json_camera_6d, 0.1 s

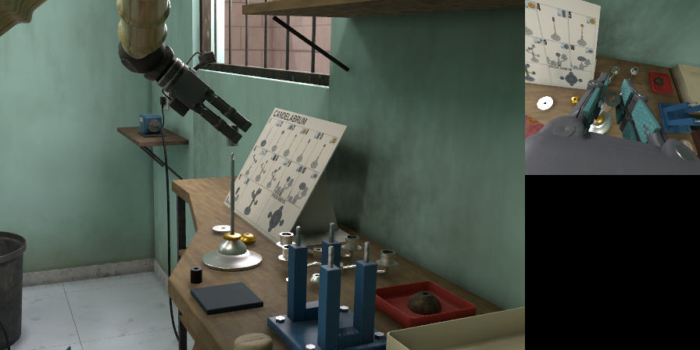R -53 -94 1275, 75 61 28, 20 20 -96, 23. Camera 1259, 1 -98 -20
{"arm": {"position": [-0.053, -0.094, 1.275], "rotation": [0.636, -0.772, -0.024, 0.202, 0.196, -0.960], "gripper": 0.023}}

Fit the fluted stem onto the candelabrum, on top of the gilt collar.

{"arm": {"position": [-0.053, -0.079, 1.278], "rotation": [0.635, -0.772, -0.024, 0.202, 0.197, -0.959], "gripper": 0.018}}
